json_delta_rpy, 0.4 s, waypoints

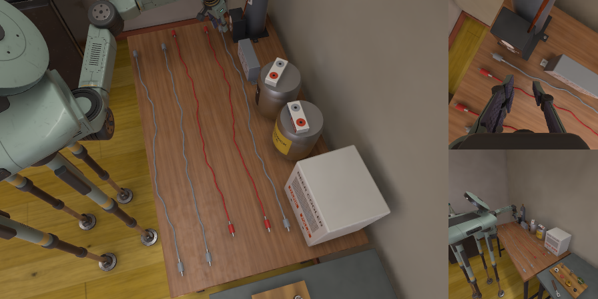R 857 183 139, 26 3 -96, 16 -99 1, 36. Base. Camera 279 -676 1100, 24 36 -90, 82 -57 -1

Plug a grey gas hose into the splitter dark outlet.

{"arm": {"position": {"x": 20.1, "y": 53.6, "z": -39.3}, "rotation": {"roll": -6.7, "pitch": 6.8, "yaw": 32.6}}}
